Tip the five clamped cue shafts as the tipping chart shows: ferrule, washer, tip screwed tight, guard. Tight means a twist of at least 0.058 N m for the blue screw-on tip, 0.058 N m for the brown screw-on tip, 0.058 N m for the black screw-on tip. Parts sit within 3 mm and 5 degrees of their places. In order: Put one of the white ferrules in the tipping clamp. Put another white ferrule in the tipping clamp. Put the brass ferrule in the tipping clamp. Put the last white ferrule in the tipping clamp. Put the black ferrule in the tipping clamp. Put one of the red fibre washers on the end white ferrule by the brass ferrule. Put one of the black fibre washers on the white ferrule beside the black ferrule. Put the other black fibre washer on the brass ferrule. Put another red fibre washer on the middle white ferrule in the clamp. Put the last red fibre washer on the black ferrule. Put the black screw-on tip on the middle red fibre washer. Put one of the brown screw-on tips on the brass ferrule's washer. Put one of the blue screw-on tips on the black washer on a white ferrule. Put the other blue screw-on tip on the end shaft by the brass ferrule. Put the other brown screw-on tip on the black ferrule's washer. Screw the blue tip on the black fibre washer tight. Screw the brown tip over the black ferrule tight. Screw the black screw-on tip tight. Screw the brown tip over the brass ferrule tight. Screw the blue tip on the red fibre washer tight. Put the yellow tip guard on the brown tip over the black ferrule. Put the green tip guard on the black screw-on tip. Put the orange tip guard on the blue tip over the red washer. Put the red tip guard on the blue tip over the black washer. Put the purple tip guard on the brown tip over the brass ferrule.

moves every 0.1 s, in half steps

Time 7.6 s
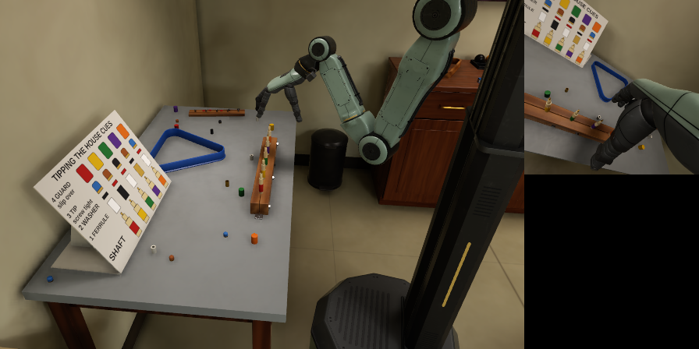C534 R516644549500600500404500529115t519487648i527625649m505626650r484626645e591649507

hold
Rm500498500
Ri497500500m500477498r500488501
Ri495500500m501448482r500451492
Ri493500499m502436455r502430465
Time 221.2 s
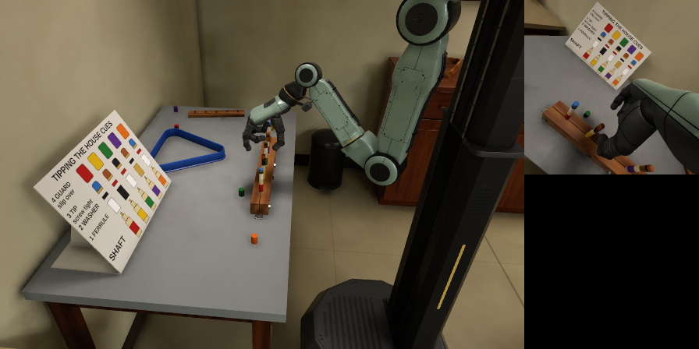C534 R502656515496600500400496496058t523511647i524610650m506568631r487548580e590652483

Rt497476501i507515499m502551519
Rt496489498i505505499m502527501
Rm501514499
Rm500508500
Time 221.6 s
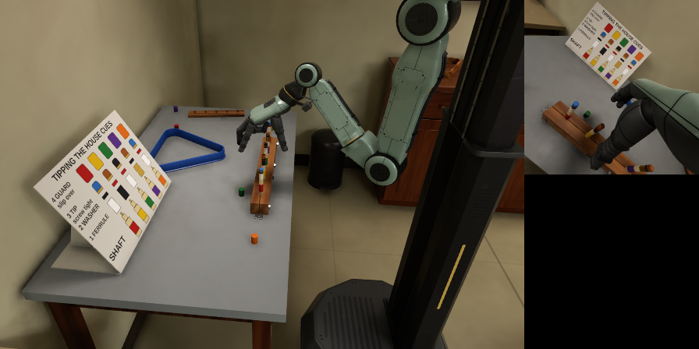C534 R502656515496600500400496496115t520488648i531625649m508620649r487548580e590652483

Rt500499500
R500498497500498497500t500504501i500497501m500493500
R499498494500498493500t500508501i500493501m500489500
R497498493502498494500t500511501i500490501m500488500
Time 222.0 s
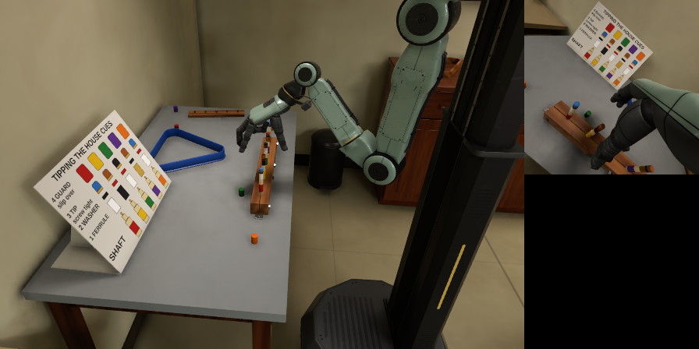C534 R502655514499600500400499495111t519490648i531622650m508619650r487548580e589652484

R497498490t500510501i500490500m500490500
R498496489500496500500i500491499m500490500
R500496490t500505499i500490500m500490500
R499498492500496500500t500503498i500490500m500489500
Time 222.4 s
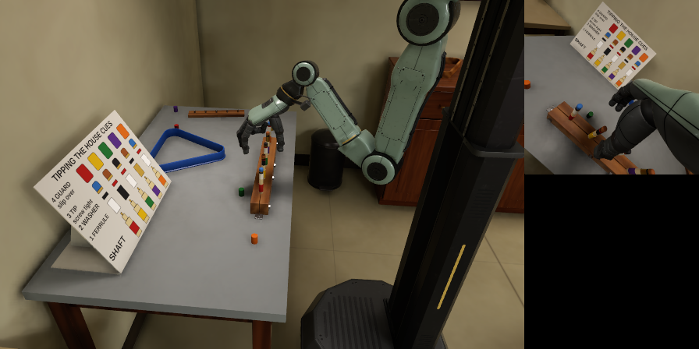C534 R502655512500600500400500493086t519502650i531608650m508606650r487548580e588652484

R498502489500494500500t500506499i500490500m500489500
R497504488498494499500t500508500i500489500m500489500
R496506485498494499500t500510500i500489500m500489500
R496506485500492500500t500511500i500489500m500489500
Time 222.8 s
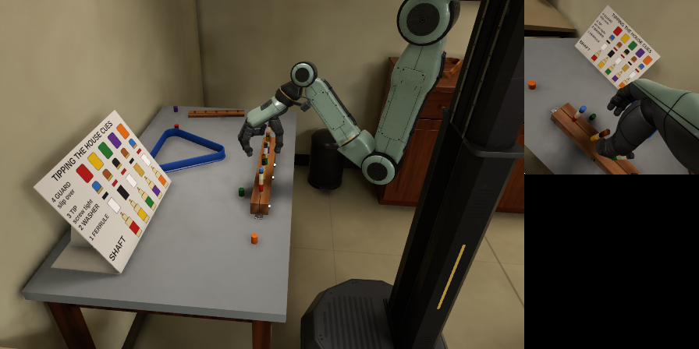C534 R501655510500600500401500489063t519510649i531594650m508591650r487548580e588652484

R498506486500492500500t500510500i500489500m500489500
R498506486500492500500t500510500i500489500m500489500
R498506486500492500500t500510500i500489500m500489500
R498506486499494502500t500511500i500490500m500495500
